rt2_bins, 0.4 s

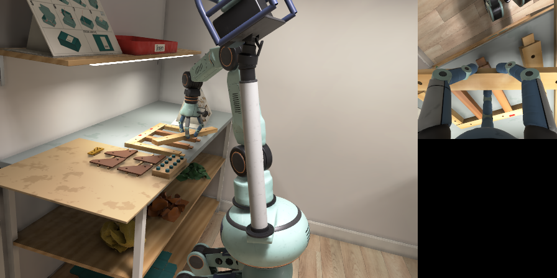R 298 -239 76, -5 1 -100, 82 57 -3, 46, tips 0 -29 146, 25 12 145, -31 18 147. Base. Camera -146 1157 534, 23 -92 -31, -95 -28 12

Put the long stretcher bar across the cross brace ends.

0 90 84 119 132 130 198 199 128 128 128 128 128 128 128 128 128 128 128 128
